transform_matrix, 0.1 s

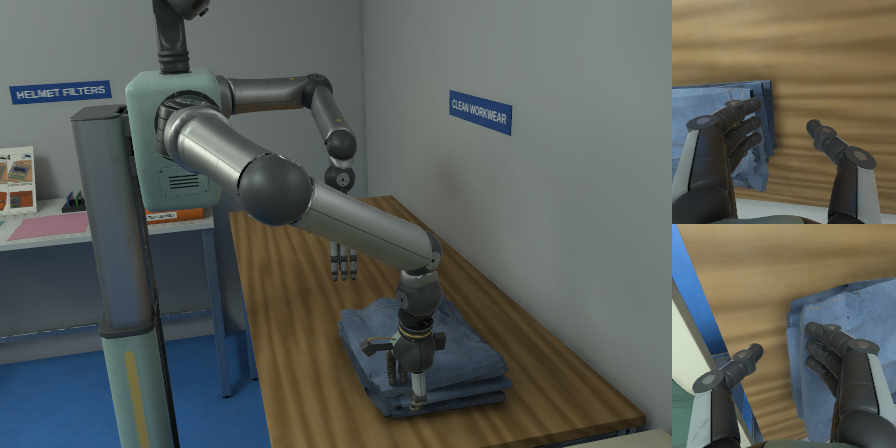R 423 -434 886, 0 24 -97, 4 97 24, 49, tips 0 -34 145, 23 32 147, 0 32 147, -23 33 147. L 404 16 954, -4 -13 -99, 17 98 -13, 52, tips 0 36 145, 23 -34 147, 0 -34 147, -23 -34 146. Base. Camera 100 -1385 1558, 19 93 -32, 97 -22 -5
right matrix: -0.999 0.038 0.001 0.423 0.037 0.970 0.239 -0.434 0.008 0.239 -0.971 0.886; gripper: 0.049; thumb: 0.000 -0.034 0.145; index: 0.023 0.032 0.147; middle: 0.000 0.032 0.147; ring: -0.023 0.033 0.147
left matrix: -0.985 0.172 -0.035 0.404 0.175 0.976 -0.130 0.016 0.012 -0.134 -0.991 0.954; gripper: 0.052; thumb: 0.000 0.036 0.145; index: 0.023 -0.034 0.147; middle: 0.000 -0.034 0.147; ring: -0.023 -0.034 0.146
base: 0.000 0.000 0.000

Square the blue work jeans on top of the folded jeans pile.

right matrix: -0.999 0.039 0.000 0.422 0.038 0.974 0.225 -0.445 0.009 0.225 -0.974 0.885; gripper: 0.051; thumb: 0.000 -0.035 0.145; index: 0.023 0.034 0.147; middle: 0.000 0.033 0.147; ring: -0.023 0.034 0.147
left matrix: -0.985 0.171 -0.035 0.404 0.175 0.976 -0.130 0.016 0.012 -0.134 -0.991 0.954; gripper: 0.053; ring: -0.023 -0.034 0.147
